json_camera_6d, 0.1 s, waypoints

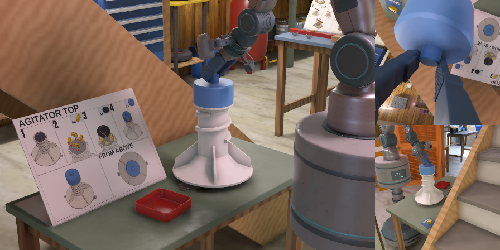R 59 -147 1756, -50 52 70, -70 24 -68, 30. Base. Camera 778, 0 -94 -34
{"arm": {"position": [0.059, -0.147, 1.756], "rotation": [0.517, 0.822, -0.240, -0.697, 0.241, -0.675], "gripper": 0.030}, "base": [0.000, 0.000, 0.000]}

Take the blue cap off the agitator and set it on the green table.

{"arm": {"position": [0.058, -0.166, 1.750], "rotation": [0.520, 0.822, -0.232, -0.692, 0.246, -0.679], "gripper": 0.000}, "base": [0.000, 0.000, 0.000]}
